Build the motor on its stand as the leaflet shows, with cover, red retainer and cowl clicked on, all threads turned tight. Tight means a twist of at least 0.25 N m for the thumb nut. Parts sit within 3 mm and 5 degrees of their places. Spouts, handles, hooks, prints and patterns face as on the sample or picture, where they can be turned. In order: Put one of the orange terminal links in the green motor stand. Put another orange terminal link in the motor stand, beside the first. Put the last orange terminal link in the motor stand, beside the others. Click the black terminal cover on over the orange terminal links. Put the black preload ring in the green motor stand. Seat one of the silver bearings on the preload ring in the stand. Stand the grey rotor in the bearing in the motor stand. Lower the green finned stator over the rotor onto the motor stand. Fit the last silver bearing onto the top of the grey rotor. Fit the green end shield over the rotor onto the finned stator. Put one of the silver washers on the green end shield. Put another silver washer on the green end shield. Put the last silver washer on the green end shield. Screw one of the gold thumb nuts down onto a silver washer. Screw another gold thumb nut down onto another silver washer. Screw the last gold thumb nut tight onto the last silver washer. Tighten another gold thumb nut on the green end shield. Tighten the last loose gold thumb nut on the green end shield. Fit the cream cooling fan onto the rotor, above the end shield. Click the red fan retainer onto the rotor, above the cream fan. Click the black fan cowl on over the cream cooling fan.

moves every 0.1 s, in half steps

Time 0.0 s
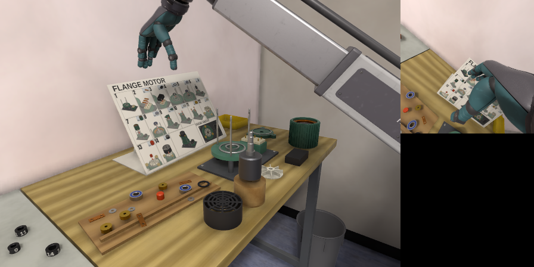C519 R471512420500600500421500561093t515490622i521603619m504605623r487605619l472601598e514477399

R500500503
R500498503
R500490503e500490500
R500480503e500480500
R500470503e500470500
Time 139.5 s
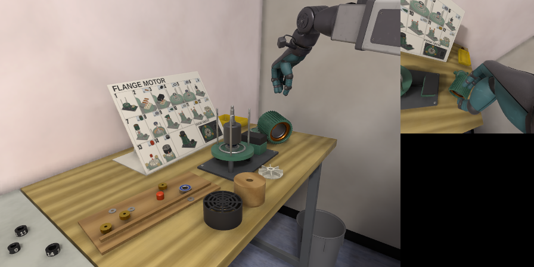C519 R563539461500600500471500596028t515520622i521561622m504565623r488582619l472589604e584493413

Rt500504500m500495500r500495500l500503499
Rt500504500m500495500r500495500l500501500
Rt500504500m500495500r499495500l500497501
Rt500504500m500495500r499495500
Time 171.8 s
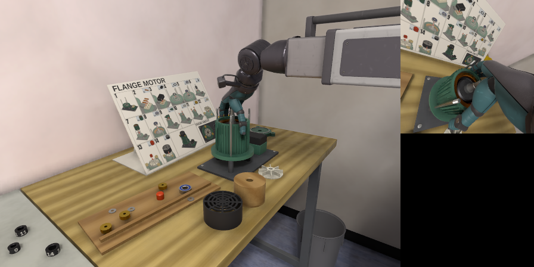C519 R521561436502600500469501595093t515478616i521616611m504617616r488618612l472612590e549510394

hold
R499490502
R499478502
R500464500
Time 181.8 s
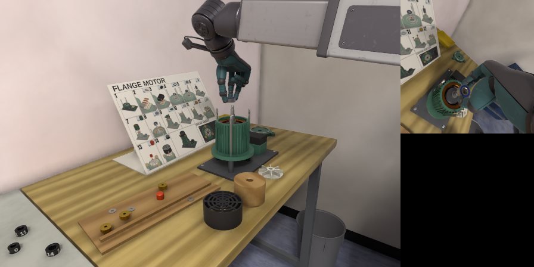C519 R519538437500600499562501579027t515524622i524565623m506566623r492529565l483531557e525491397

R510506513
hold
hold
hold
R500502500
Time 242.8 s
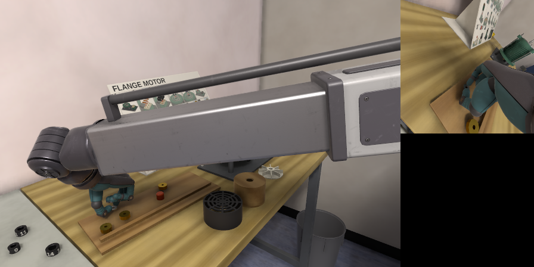C519 R445591379501600502544498590000t518535604i519560604m507532573r492529567l483531558e459538348

R540456523500502500500
R557448533500504500500
R570446540t499503498r500501497
R576442545500504500500
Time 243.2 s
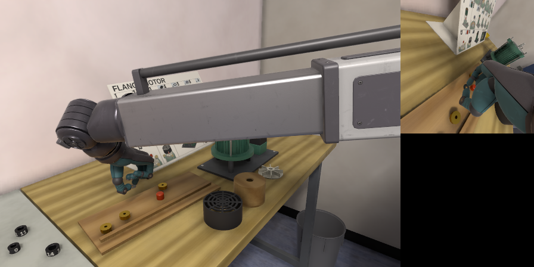C519 R457580386500600502546498589000t518536604i519560604m507532573r492529566l483531558e470529353

R578440546501506498500
R578440546501506498500
R576440545498504499500
R578442546498506499500
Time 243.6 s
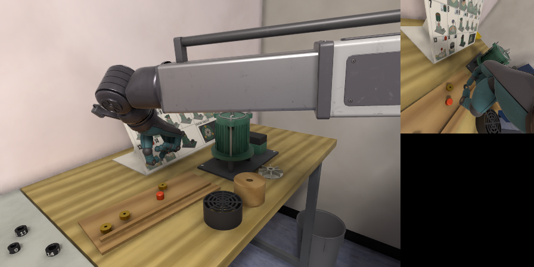C519 R473568396501600501549499587000t518536604i519560604m507532573r492530566l483531558e485518361

R579442547501506498500
R578442546501504498500
R576442545500504500500
R578444546500506500500
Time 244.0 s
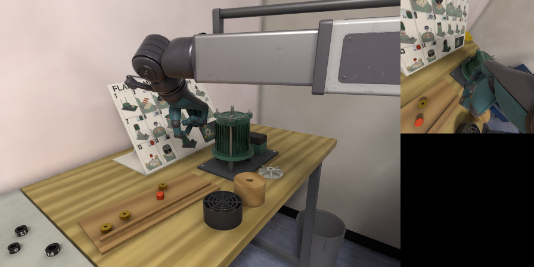C519 R490555405501600501552499585000t518536604i519560604m507532573r492530566l483531558e500507369

R581448546501506498500
R582458547501506498500
R585470550
R583484550500504500500
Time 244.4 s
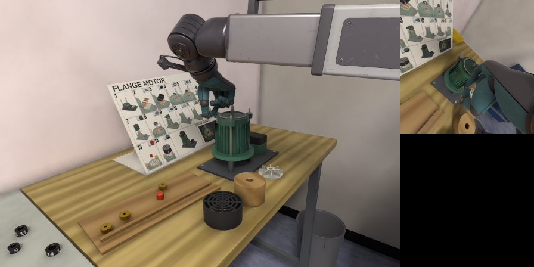C519 R508547415501600502555498583000t518536604i519560604m507532573r492530566l483531558e515500376

R578496546500504500500
R562502537501504498500
R539504525
R518506513
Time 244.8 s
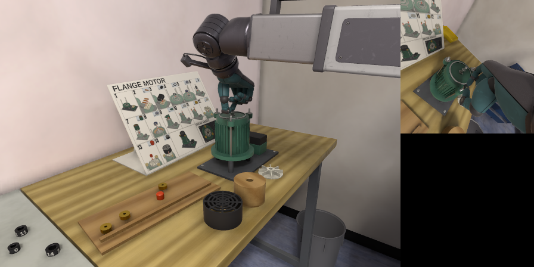C519 R519547422501600502557498582000t518536604i519560604m507532573r492530566l483531558e526500382

hold
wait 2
R500500500
hold
R499502502
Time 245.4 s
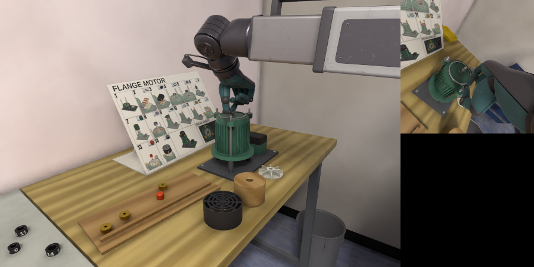C519 R519548422501600502557498582000t518536604i519560604m507532573r492530566l483531558e527500382

R496506502
R497508500
R499510502
R499510502
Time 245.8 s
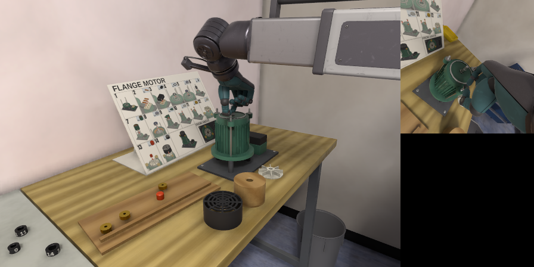C519 R519549422501600502557498582000t518536604i519560604m507532573r492530566l483531558e526501382

R499510502
R499510502
R500512503
R502512501
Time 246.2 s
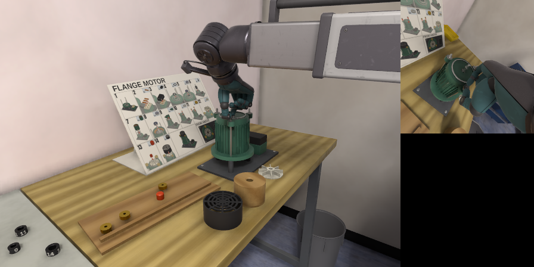C519 R519551422501600502557498582000t518536604i519560604m507532573r492530566l483531558e526503382

R502510501
R499510502
R499498502i501494497
hold
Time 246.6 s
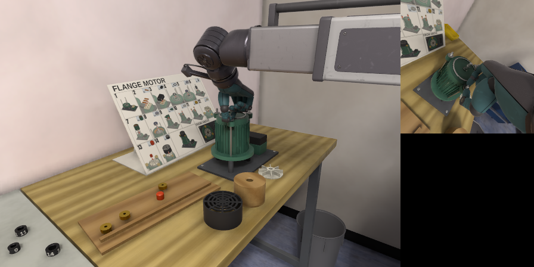C519 R519553422501600502557498582000t517536604i519560604m507532573r492530566l483531558e526504382

hold
hold
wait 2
Rt500502499i500497498r500500499
Rt500501500i500499500r500500499l500500501
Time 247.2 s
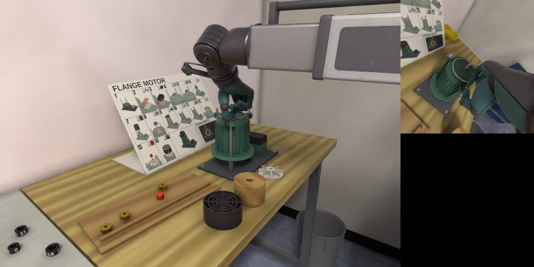C519 R519552422501600502557498582000t517535604i519560604m507532573r492530566l483531558e526504382

Rt500499500i500501500r499500500l500500499
Rr499500500l501500500
Rt500498500i500502500r500500499l501500500
Rt500495501i499505501m500501506r500500503l500500502
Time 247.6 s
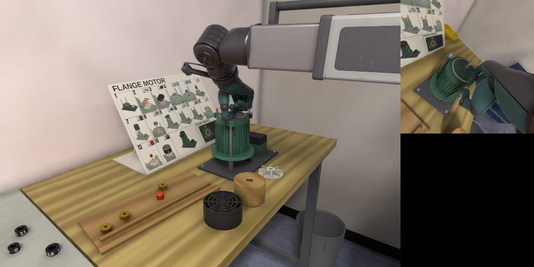C519 R519552422501600502557498582000t517534604i519561604m507532573r492529566l483531558e526504382

Rm500502509l500499506
Rt500497500m500503509r500499507l500501510
Rm499502507r500500506l500501506
Rt500500499m499501503r500500505
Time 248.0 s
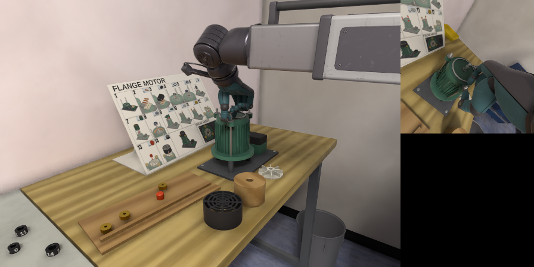C519 R519552422501600502557498582005t517530604i518565605m506535584r492529574l482531566e526504382

Rm500501503r500501503l500501502
Rm500501503r499502503l500501505
hold
Rm500501501
hold
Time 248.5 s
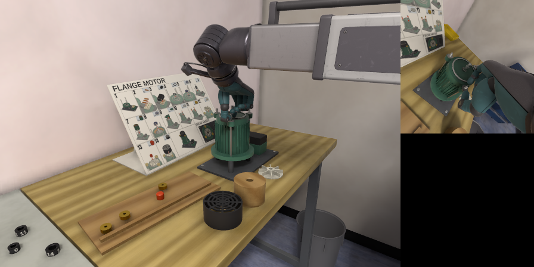C519 R519552422501600502557498582006t517530604i518565605m506536587r491531578l482532570e526504382

R500496503
R500484503
R500472503
R500464500
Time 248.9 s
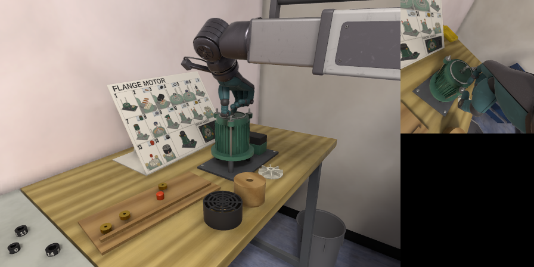C519 R519548422501600502557498582006t517530604i518565605m506536587r491531578l482532570e526501382

R499468502
R499482502
hold
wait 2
Rt500498503i499503504
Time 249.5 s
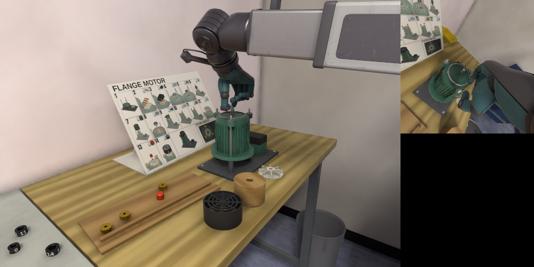C519 R519545422501600502557498582006t517530604i518565605m506536587r491531578l482532570e526498382

Rt501490510i498513511
Rt500476517i498527514
Rt498468514i498530509
Rt499472507i500524502
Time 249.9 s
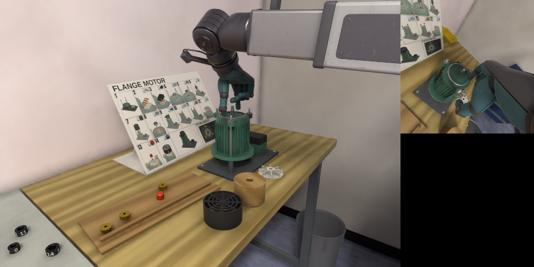C519 R519545422501600502557498582042t517507621i515592620m506536587r491531578l482532570e526498382

Rt498483501
hold
hold
R490496497t499501500i500499500
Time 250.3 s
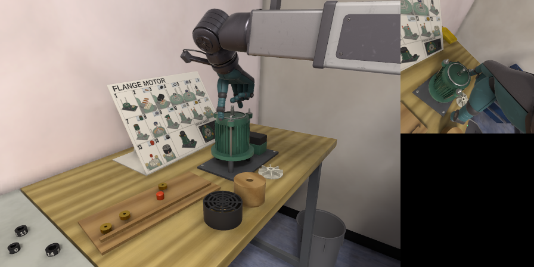C519 R519545422501600502557498582064t515491622i516603619m506536587r491531578l482532570e526498382

R474492491t500505500i500496501
R450490483t500508500i500493502
R432492477499500502500t500510500i500491503
R420510470t499511500i499493502
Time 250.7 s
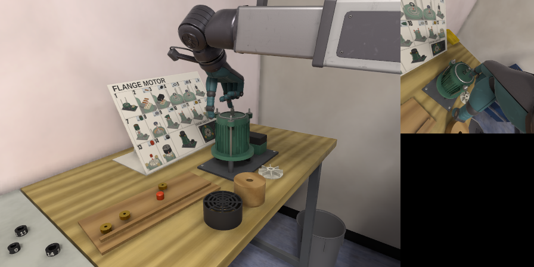C519 R509543418501600502557498582053t515499622i516596621m506536587r491531578l482532570e517496380

R417530467497498500500t499511500i499495501
R419546469t500511500i500494501
R420556470499498502500t500508500i500492501
R420562470t500506500i500491501
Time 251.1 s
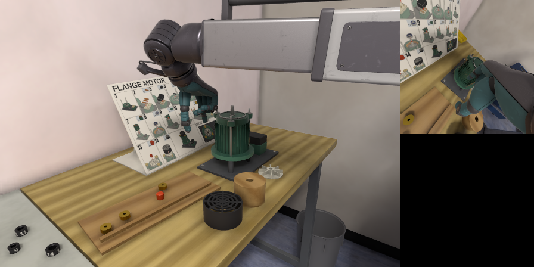C519 R492552411501600501556498583036t515512622i515588622m506536587r491531578l482532570e502503375

R420560470499498502500t500504500i500491501
R422560471t500504500i500491500
R426560472498498503500t500504500i500495500
R441558478t500505500
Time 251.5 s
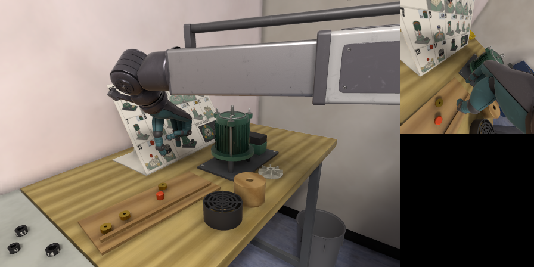C519 R475565404500600501555499583025t515517622i515577623m506536587r491531578l482532570e486514370

R459554484t500506500i499497500
R479540492t501497500i500497500
R492526497t501501499i501492500m500499497r500499497l501500498
Rt500501500i500498500m499500500r501500500l500500501
